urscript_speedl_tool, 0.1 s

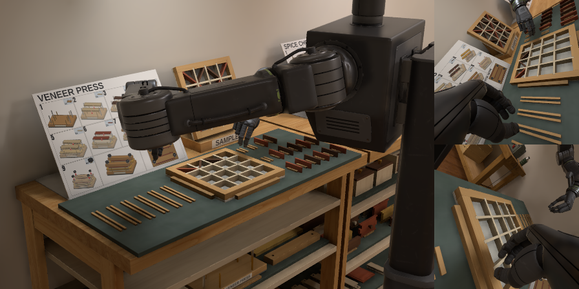R 84 629 1704, -27 96 1, -34 -9 -94, 12, tips 13 27 105, 20 52 105, 5 51 105, -8 33 56, -18 33 51. L -150 540 1382, 0 100 0, -2 0 -100, 13, tips 13 -27 105, 20 -52 106, 5 -52 105, -8 -34 56, -18 -33 50. Base. Camera 705, 0 35 94, 100 0 0

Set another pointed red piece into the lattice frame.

speedl(in_tool([0.118, -0.141, -0.006, 0.10, 0.06, 0.65]), a=5) # right
rq_move(216) # right
set_thumb([0.000, 0.000, 0.000]) # right
set_index([0.000, 0.000, 0.000]) # right
set_middle([0.000, 0.000, 0.000]) # right
set_ring([0.000, 0.000, 0.000]) # right
set_little([0.000, 0.000, 0.000]) # right
speedl(in_tool([0.000, 0.000, 0.000, 0.00, 0.00, 0.00]), a=5) # left
rq_move(214) # left
set_thumb([0.000, 0.000, 0.000]) # left
set_index([0.000, 0.000, 0.000]) # left
set_middle([0.000, 0.000, 0.000]) # left
set_ring([0.000, 0.000, 0.000]) # left
set_little([0.000, 0.000, 0.000]) # left
set_base([0.000, 0.000, 0.00])
